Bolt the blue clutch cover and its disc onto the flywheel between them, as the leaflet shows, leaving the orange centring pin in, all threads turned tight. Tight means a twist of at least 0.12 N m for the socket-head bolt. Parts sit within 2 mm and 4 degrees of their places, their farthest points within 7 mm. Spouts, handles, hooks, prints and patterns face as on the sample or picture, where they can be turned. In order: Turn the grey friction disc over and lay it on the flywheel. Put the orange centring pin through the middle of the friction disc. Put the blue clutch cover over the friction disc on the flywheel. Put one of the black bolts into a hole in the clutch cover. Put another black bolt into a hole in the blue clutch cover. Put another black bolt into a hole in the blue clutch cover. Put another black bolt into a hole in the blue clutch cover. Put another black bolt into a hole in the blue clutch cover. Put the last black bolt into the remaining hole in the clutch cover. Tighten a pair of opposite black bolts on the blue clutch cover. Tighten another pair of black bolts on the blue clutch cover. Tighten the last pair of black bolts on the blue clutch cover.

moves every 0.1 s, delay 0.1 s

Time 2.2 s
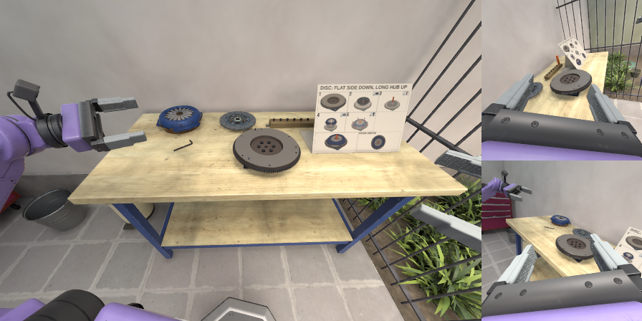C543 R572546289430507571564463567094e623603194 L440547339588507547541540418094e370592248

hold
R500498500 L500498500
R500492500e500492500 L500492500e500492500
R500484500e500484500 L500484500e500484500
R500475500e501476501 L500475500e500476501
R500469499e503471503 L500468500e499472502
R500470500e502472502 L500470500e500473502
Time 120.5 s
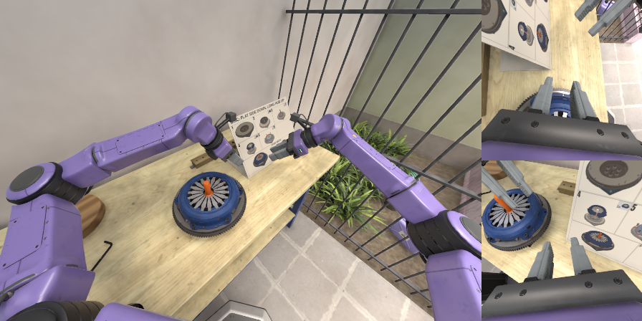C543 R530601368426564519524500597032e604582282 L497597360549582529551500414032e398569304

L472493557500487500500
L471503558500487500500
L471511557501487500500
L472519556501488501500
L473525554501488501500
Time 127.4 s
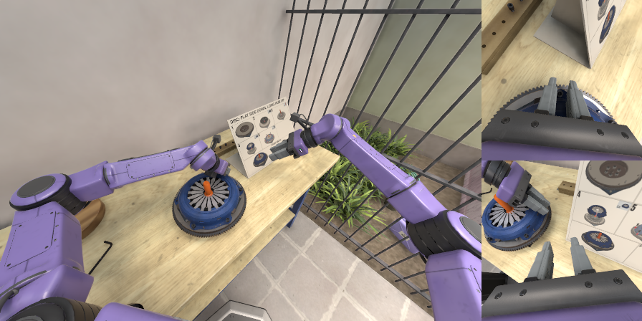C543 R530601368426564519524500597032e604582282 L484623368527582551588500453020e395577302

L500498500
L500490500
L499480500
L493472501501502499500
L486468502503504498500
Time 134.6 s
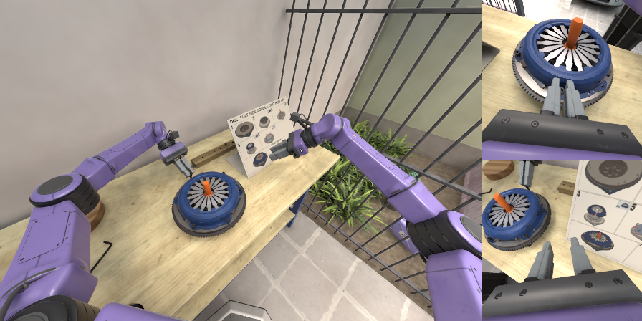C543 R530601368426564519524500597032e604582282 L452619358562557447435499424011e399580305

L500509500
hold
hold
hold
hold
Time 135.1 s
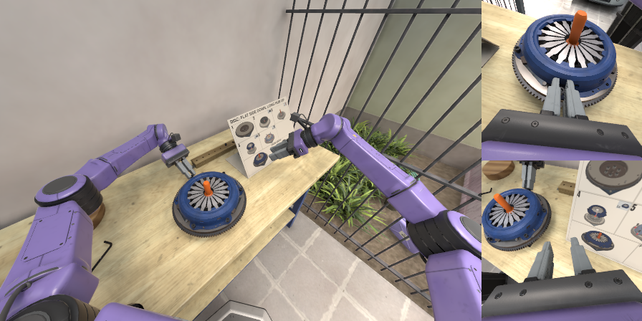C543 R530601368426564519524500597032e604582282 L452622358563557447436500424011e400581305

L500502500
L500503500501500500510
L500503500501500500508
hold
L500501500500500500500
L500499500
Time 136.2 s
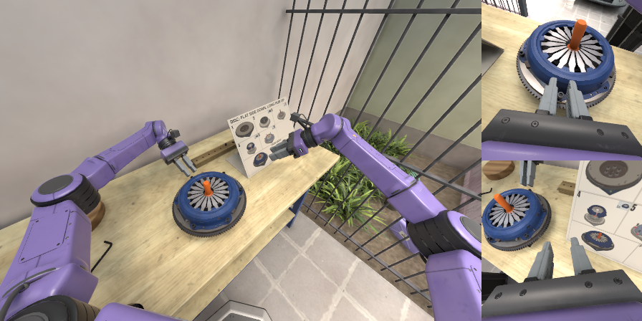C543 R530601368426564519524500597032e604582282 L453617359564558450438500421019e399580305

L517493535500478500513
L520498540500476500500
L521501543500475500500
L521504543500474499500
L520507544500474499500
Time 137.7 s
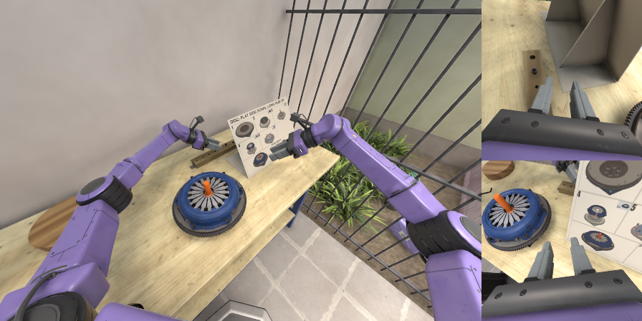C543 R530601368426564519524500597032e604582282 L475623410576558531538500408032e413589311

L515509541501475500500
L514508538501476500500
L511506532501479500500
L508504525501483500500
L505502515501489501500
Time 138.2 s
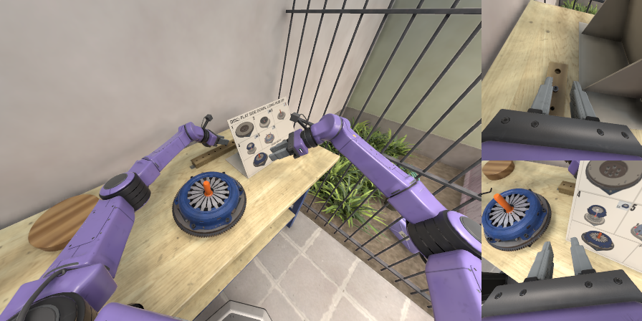C543 R530601368426564519524500597032e604582282 L481626426561557554567499425032e424589315

hold
hold
L500500500500499500500
L500500500
hold
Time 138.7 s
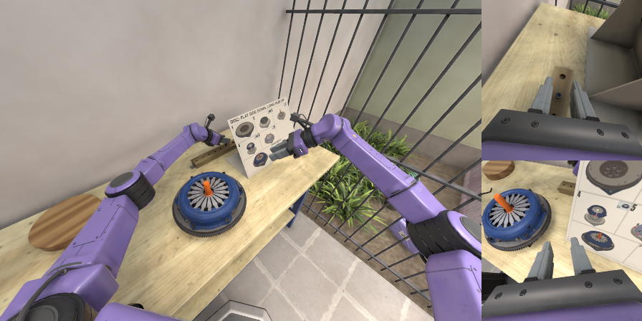C543 R530601368426564519524500597032e604582282 L482626429557557559572500431032e427589316

hold
L499508500500500500491
L499515500
L499518500
L500515500
L500510500
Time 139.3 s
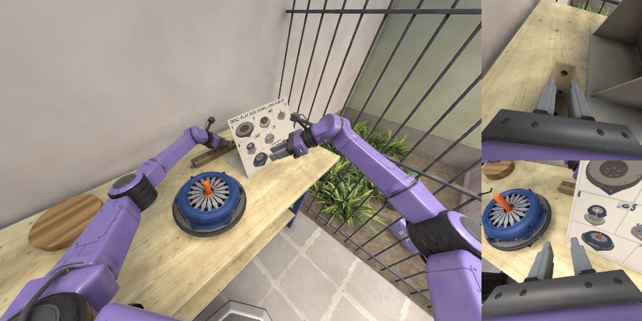C543 R530601368426564519524500597032e604582282 L481631429557557559572500431023e428591316

hold
hold
hold
L500500500500500500477
hold
hold
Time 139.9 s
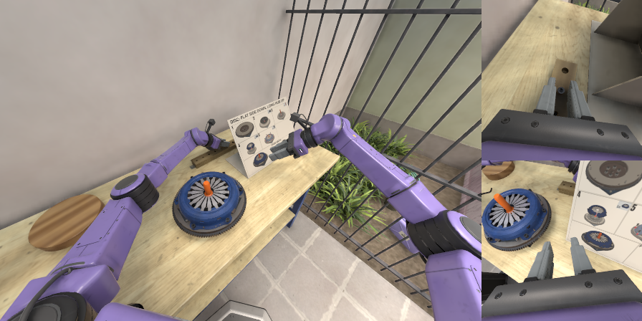C543 R530601368426564519524500597032e604582282 L481632429557557559572500431018e429592316

hold
L500498499
L500490499
L499481498
L494475491500502500500
L489476480500505500500
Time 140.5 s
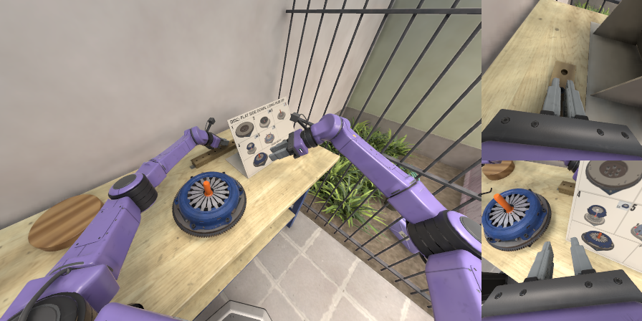C543 R530601368426564519524500597032e604582282 L481630429557557559572500431011e427591316

L480480465500507500500
L474483452500509500500
L469487444499511500500
L468490440499512500500
L468493439499512500500
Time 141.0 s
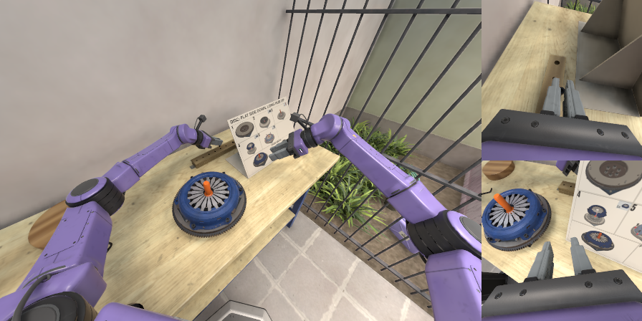C543 R530601368426564519524500597032e604582282 L473621415562557554566501425011e406588308

L468495440499512500500
L467496440499512500500
L467496440499512500500
L467497439500512500500
L467498439500512499500
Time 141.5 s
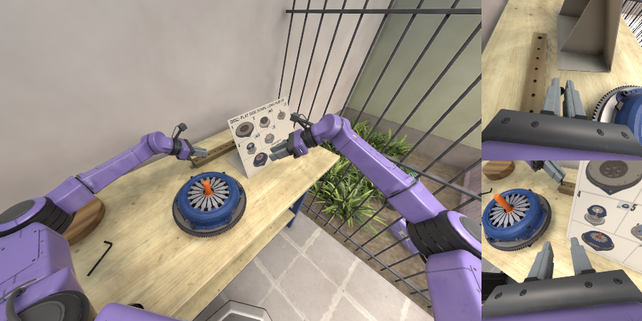C543 R530601368426564519524500597032e604582282 L459619390569558543553501415011e385585290

L467498440500512499500
L467498440499511499500
L467498440499511500500
L467497440499511500500
L468497443500512500500
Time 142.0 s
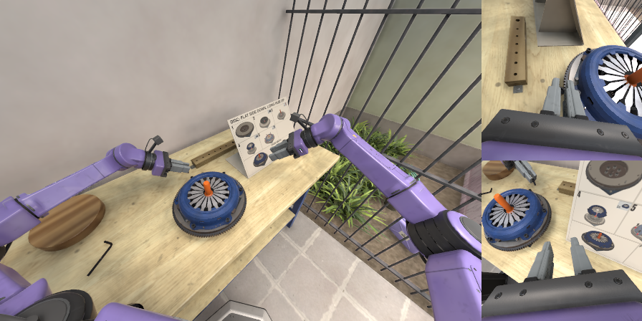C543 R530601368426564519524500597032e604582282 L445618365575557532539500408011e373578269

L470497447500511500500e493477458
L475497456500509500500
L481497466499507500500
L489498479
L494499490
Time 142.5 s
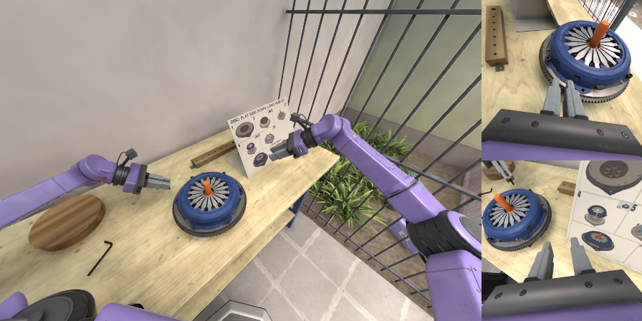C543 R530601368426564519524500597032e604582283 L434617344579558522526500404011e369570252

hold
hold
hold
L517502489
L532504480
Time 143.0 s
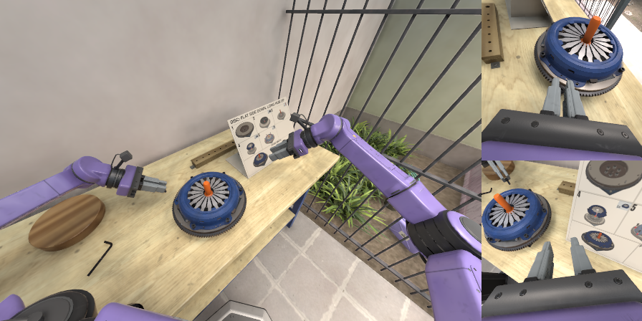C543 R530601368426564519524500597032e604582282 L432617341579558520524500403011e369569250

L535505477
L527504482
L515505490
L506506496500501499500
L501508499
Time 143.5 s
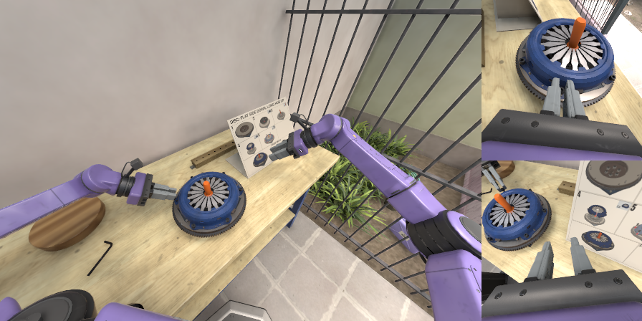C543 R530601368426564519524500597032e604582283 L443619334579558520524500403011e369568248

L500509500
hold
L500504500
hold
hold
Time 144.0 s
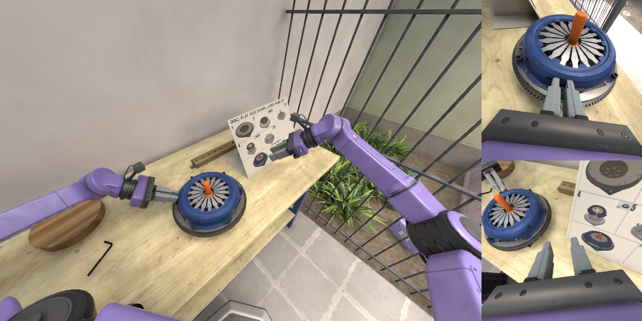C543 R530601368426564519524500597032e604582282 L443622334580557519524500403011e369569248

hold
hold
R497502498498503498500 L500501500
R494505497496506496500 L500502500500500500510
R491508494493510493500 L500503500500500500508
R488509492491513492468 L500500500
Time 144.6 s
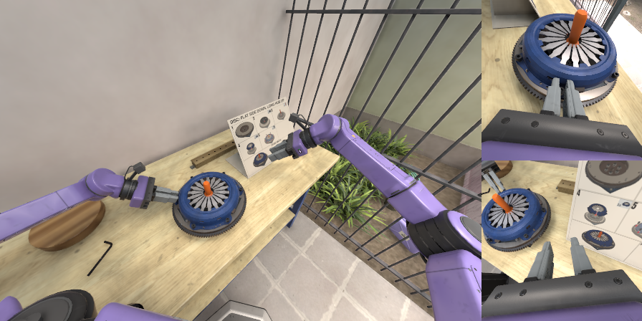C543 R529602368427566520527501596032e604582282 L443622334580557519524500403017e369569248

R487510490490515490500 L500491499e500495496
R486510490490516490500 L500482499500499501500e501492495
R486510490490516490500 L500484500497494503500
R486509489490516490500 L499490501493489505481
R486509489490516490500 L498497501490484506500
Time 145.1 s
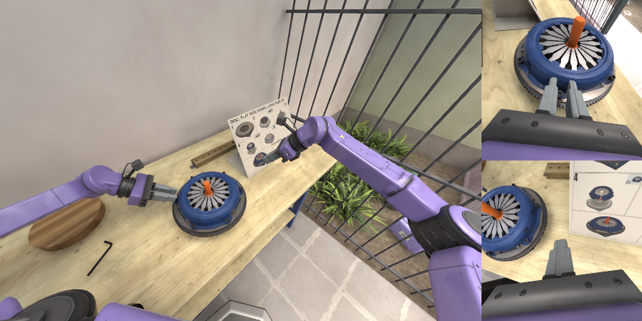C543 R524606364442578523547509588000e603578283 L443618334579558520525499403019e369567247

R486509489490516490500 L497501500489482507500
R487510489490516490500 L497502499488481508500
R487509489490516490500 L497503499488480509500
R487509489490515489500 L497503499487480509500
R487510489490515489500 L497504499487480509500
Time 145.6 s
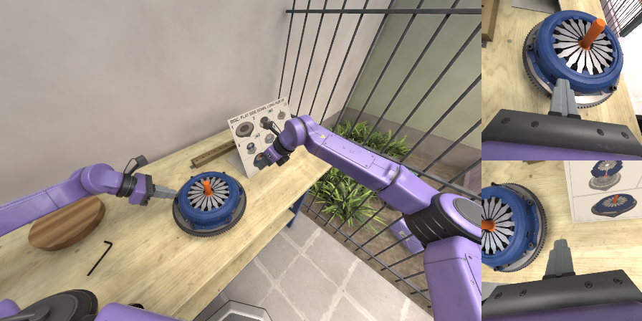C543 R518610359459588523568513573000e598572287 L442618334566570528549488414000e370562245

R486510488490516490500 L497504498487480508500
R487511488490516490500 L496504498487480508500
R487512488490516490500 L496503498487480509500e498506509
R488513489490515490500 L496503498487480509500e497515513
R489514490490516490500e471497509 L497503498488480509500e497519516
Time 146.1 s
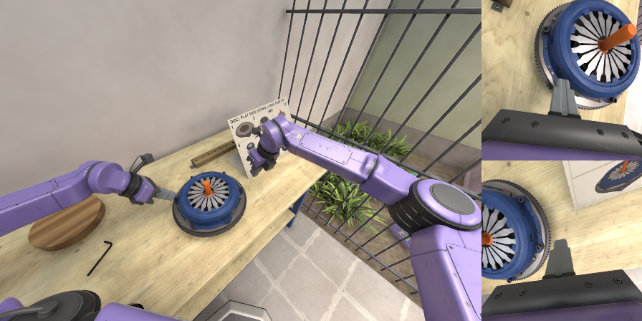C543 R512614354478596516584511553000e588567291 L441620333547583530574482435000e370560247

R490515490490515490500 L496504498488480509500
R491515491491515490500 L496504498488480509500e499518521
R494515492492514491500 L497503497487480509500e500519524
R496513494493512492500 L497503497487480509500
R498512496494509494500 L497503497487480509500
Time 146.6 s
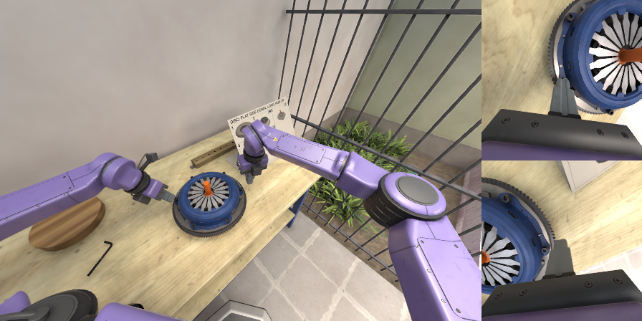C543 R508621350494600505595504532000e576566294 L439622332528593525591483462000e370568255

R499512498 L497503497487480509500
R500514499 L497503496488480509500
R500511499 L498502496488481508500
L498502496488481508500
L498502497488482508500e508512526
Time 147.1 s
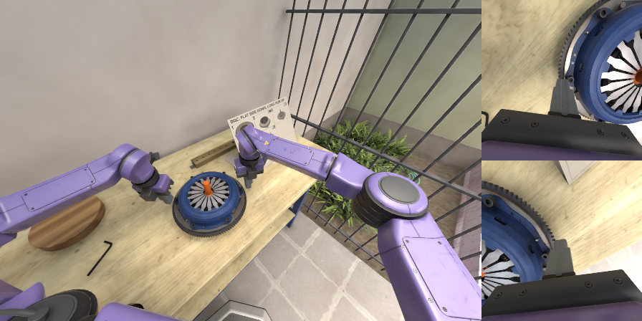C543 R508626349500600500597500524000e572568295 L438623331510599512599491493000e371575266

L498503497490485507500
L499507498493490505500
R501500500 L500511498
L500509499
hold
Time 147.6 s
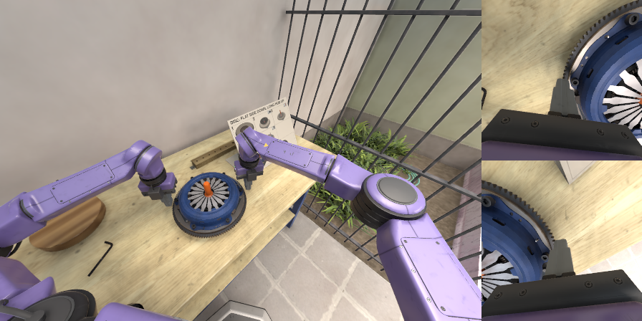C543 R508627349500600500597500524000e572569295 L437626330500600500599500513000e374580274

hold
hold
hold
R494500501 L501500498
R488500501 L503500497
R485500498 L506500498
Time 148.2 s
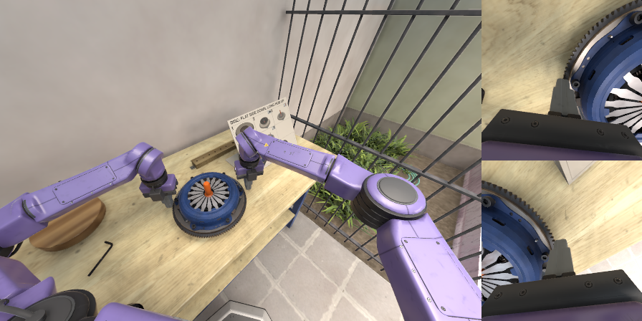C543 R507627350500600500597500524000e571569295 L437627330500600500599500513000e374580274

R487500493 L508500503
R495500478 L505500519
R504500467 L499499533
R508500470 L495500530
R509499487 L493499514
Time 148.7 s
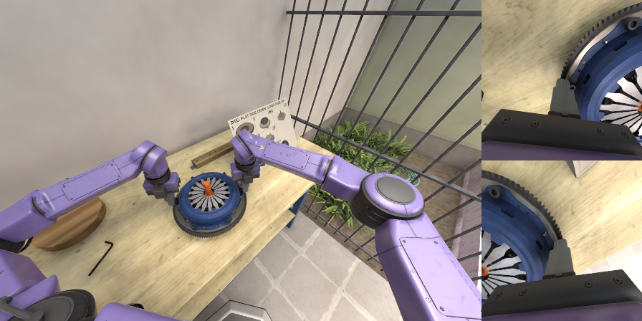C543 R505627345501600501597499524000e572568295 L438627333499600499599501514000e377582278

R503499513 L497499486
R495499531 L502500467
R488500526 L508500471
R488500509 L509500489
R496500483 L505500515
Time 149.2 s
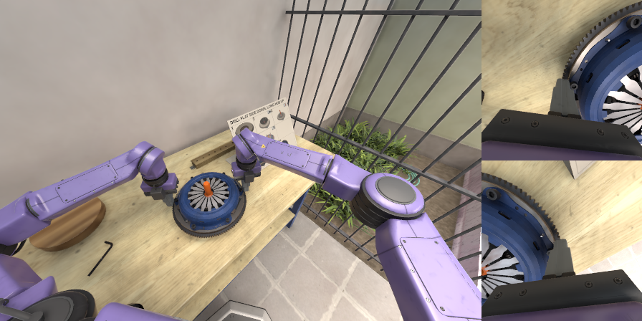C543 R505627348500600500597500524000e570568295 L438627330500600501599500513000e375580275

R504500467 L500499533
R508500470 L495500531
R509500487 L493500514
R503500514 L497499487
R495500531 L502499468
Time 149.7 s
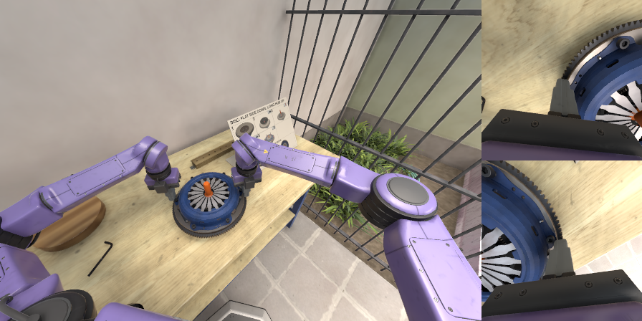C543 R506627341500600501597500524000e575568294 L437627337500600500599500513000e377582279

R488500526 L507499472
R488499508 L509500488
R496500483 L505500515
R504500467 L500500532
R509500470 L495500530
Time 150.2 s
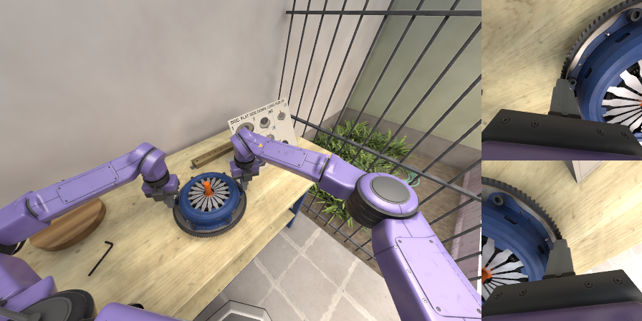C543 R504627348500600500597499524000e570568295 L439627330500600500599500514000e375580276

R509500487 L493500514
R503499514 L497500488
R495499532 L502500468
R488499526 L508500471
R488500508 L509500488
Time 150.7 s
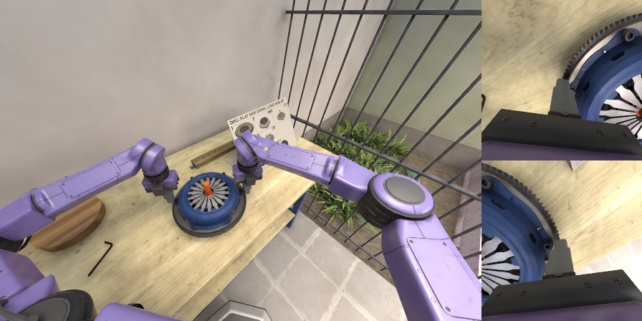C543 R506627346500600500597500524000e572568295 L437627333500600500599500513000e375580276

R495500482 L505499515
R504501467 L500499533e511513521
R509501471 L495499532e508511515
R509500487 L493499514e501504502
R503500513 L497499487
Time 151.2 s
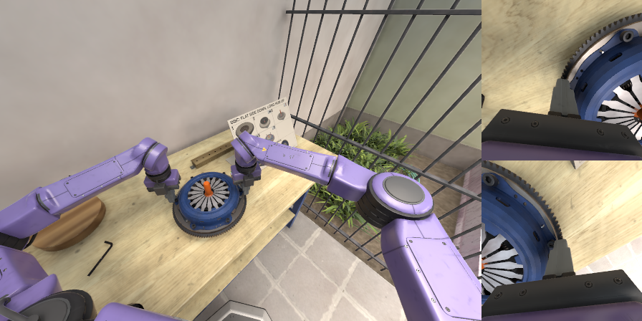C543 R505627342500600501597499524000e574567294 L437627336499600499599501514000e377582279

R495499531 L502500468
R488499526 L507500472
R488500508 L509500489
R495500483 L505500515
R504501467 L500499532
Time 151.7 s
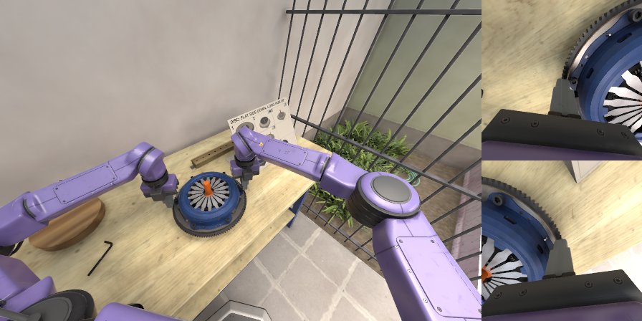C543 R504626349500600500597500524000e569568295 L439627329500600501599500513000e375580275

R509501470 L495500530
R509500487 L493499514
R503500514 L497499488
R495499532 L502500469
R488500526 L508500472
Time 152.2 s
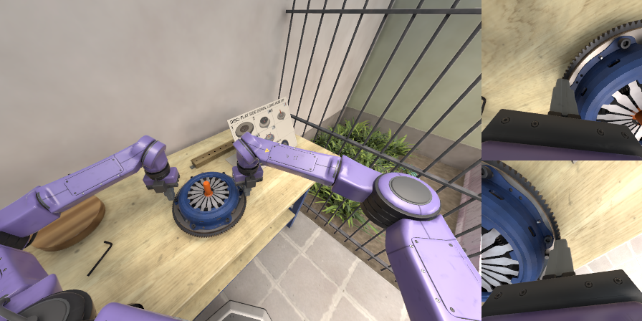C543 R506627343500600500597500524000e575567294 L436627336500600500599500513000e376581278

R488500508 L509500488
R496500482 L505499514
R504500467 L500499532
R508500470 L495500531
R509500487 L493500515
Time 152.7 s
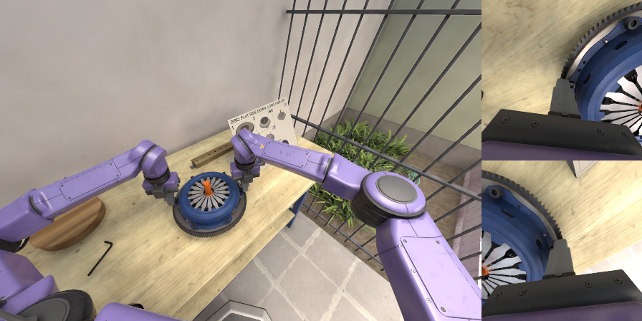C543 R505627345501600501597499524000e572567295 L438627333499600500599501514000e376581278

R503499514 L496500489
R495500532 L502500469
R488500526 L508500471
R488500507 L509499488
R496500482e508502500 L505499515
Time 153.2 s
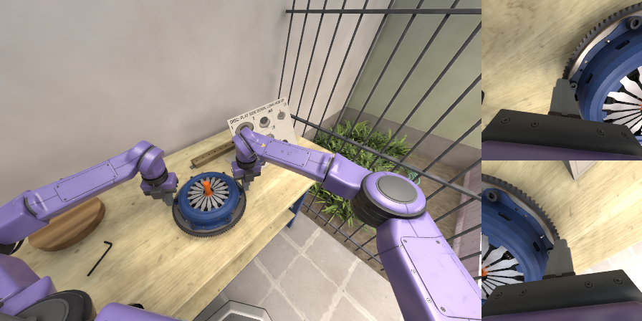C543 R505627348500600500597500524000e569567295 L438627330500600501599500513000e375579275

R504500467e526502497 L500499533
R509501469 L494500534
R509501488 L489501528
R503504520 L495503504
R496502536 L502503474
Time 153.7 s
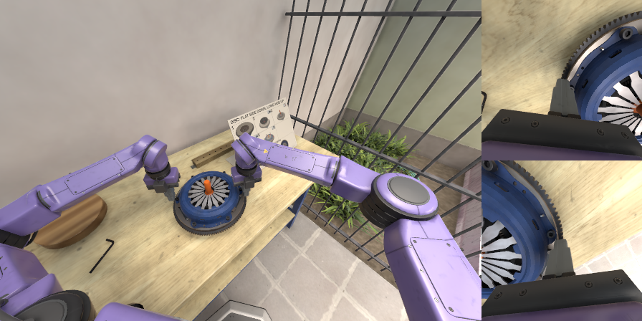C542 R506626342500600502597499524000e576568296 L437626337500600499599500513000e377581281

R492498526 L504498467
L503497477
R497499505
hold
hold
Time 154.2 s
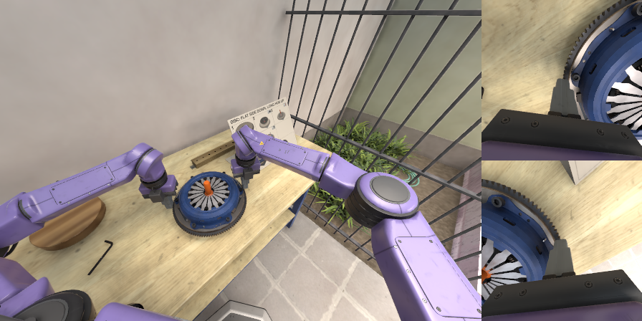C543 R505626350500600500597500524000e568568296 L438626329500600501599500513000e374579274

hold
R496499495 L503499501
R494499490500499500500 L506499506500498500500
R499500478500493500500 L503500521500492500500e509509517
R507500469500485500500 L497500533500485500500e510511519
